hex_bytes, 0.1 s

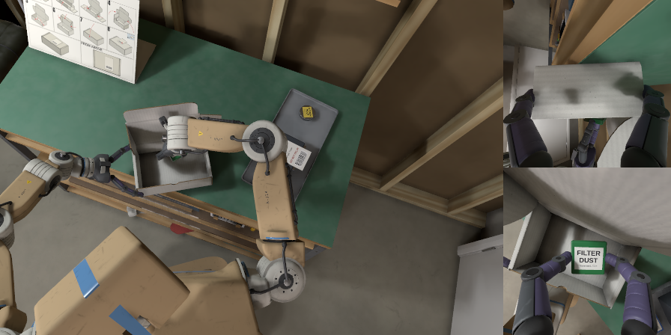R -136 1105 482, -16 95 27, 84 -1 54, 48, tips 0 -31 146, 0 35 146. L -258 1188 439, 83 53 17, -20 0 98, 126, tips 0 85 138, 0 -83 140. Base. Camera 1230, 9 93 36, 100 -9 0

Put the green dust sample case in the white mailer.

8487088448237BF7E8BBE8008008008008008008047FF7FA800800800000800800800800800800800800800
